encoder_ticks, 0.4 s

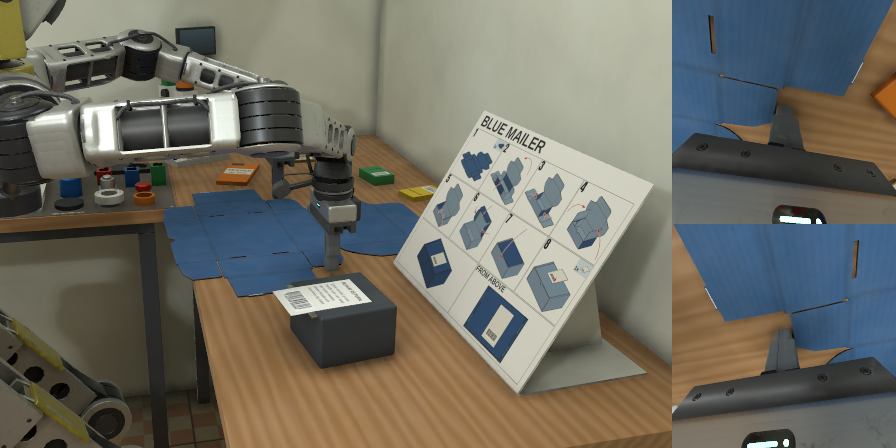R joints 99 30 -116 82 -79 70 -121, 509 -166 12, 0 0 -100, 18 98 0, 0. L joints 96 25 -118 57 -71 72 -162, 580 219 12, 0 1 -100, 18 98 1, 0. Torso joints 309. Base. Camera -49 -1215 527, 44 82 -35, 88 -47 2
3171,2390,730,2982,1149,2848,668,0,3140,2329,706,2698,1237,2868,202,0,309,0,0,2048

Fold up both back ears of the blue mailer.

3190,2382,745,2984,1163,2870,676,0,3163,2328,714,2717,1241,2888,220,0,309,0,0,2048
